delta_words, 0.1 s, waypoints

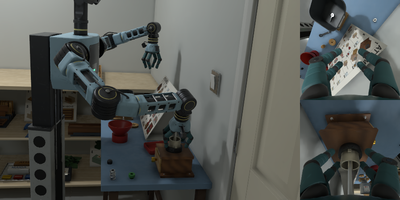R 139 521 1263, -6 92 38, -99 -1 -13, 68, tips 19 -42 131, 19 42 131, -19 31 131, -19 -31 131. L 27 317 1910, 0 100 0, 75 0 66, 37, tips 19 26 131, 19 -26 131, -19 -26 131, -19 26 132. Base. Camera 653, 2 27 96, 100 -6 0

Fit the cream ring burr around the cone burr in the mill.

R down 2 tipaway 0t500500500i500500500m500490498r500510498 L right 1 near 1 close 1t500500500i500500500m500500500r500500500 B500500500
